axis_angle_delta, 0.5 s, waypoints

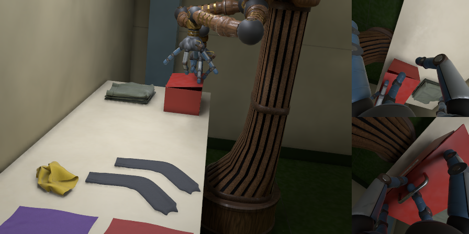R 331 32 195, -7 0 -100, 100 -1 -7, 5, tips 0 -23 178, 115 0 177, 0 2 174, -117 0 177. L 385 349 300, -1 -1 -100, 36 93 -1, 45, tips 0 32 179, 146 0 158, 0 -32 179, -146 0 158. Base. Camera 308 2258 739, 6 -94 -35, -99 -10 9

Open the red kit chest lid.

right position: 1.4 0.0 2.9; rotation: 0.27 0.94 0.19 1.3; gripper: 0.0; thumb: 0.0 2.1 -1.2; index: 0.0 0.0 0.0; middle: 0.0 -2.1 -1.7; ring: 0.0 0.0 0.0
left position: 0.0 0.0 0.0
base: 0.0 0.0 0.0
